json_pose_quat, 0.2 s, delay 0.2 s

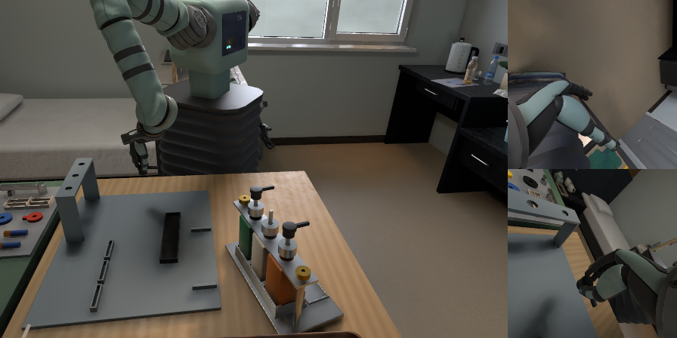R 59 -530 1013, 1 0 -100, -87 49 -1, 18, tips 13 24 104, 20 54 105, 5 55 105. L 145 240 811, 82 -57 -10, -7 -27 96, 81, tips 13 10 103, 18 -89 104, 3 -90 105. Base. Camera 640 -1202 1469, -32 82 -47, 92 39 4
{"right": {"position": [0.059, -0.530, 1.013], "rotation": [0.002, -0.507, 0.862, -0.004], "gripper": 0.018, "thumb": [0.013, 0.024, 0.104], "index": [0.020, 0.054, 0.105], "middle": [0.005, 0.055, 0.105]}, "left": {"position": [0.145, 0.240, 0.811], "rotation": [0.550, 0.695, 0.255, 0.387], "gripper": 0.081, "thumb": [0.013, 0.010, 0.103], "index": [0.018, -0.089, 0.104], "middle": [0.003, -0.090, 0.105]}, "base": [0.000, 0.000, 0.000]}

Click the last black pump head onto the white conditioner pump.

{"right": {"position": [0.060, -0.530, 1.013], "rotation": [0.002, -0.507, 0.862, -0.003], "gripper": 0.003, "thumb": [0.013, 0.035, 0.101], "index": [0.019, 0.048, 0.103], "middle": [0.005, 0.049, 0.103]}, "left": {"position": [0.145, 0.241, 0.811]}, "base": [-0.001, -0.003, 0.016]}
